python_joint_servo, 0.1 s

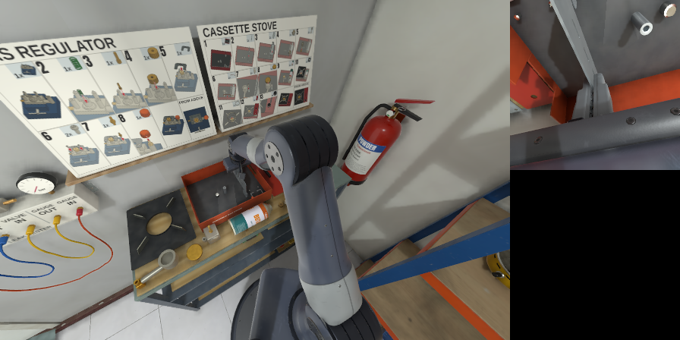R joints -40 44 75 1 43 -4, 503 374 904, 22 20 -95, -68 74 0, 1. Torso joints 473. Base. Camera 17 173 1497, 65 15 -75, 23 -97 0
arm.servo_j([-0.693, 0.776, 1.309, 0.025, 0.751, -0.064])
arm.gripper.move(0.001)
torso.move(0.473)
base.move(0.000, 0.000, 0.000)

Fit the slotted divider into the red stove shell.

arm.servo_j([-0.694, 0.788, 1.310, 0.022, 0.735, -0.063])
arm.gripper.move(0.000)
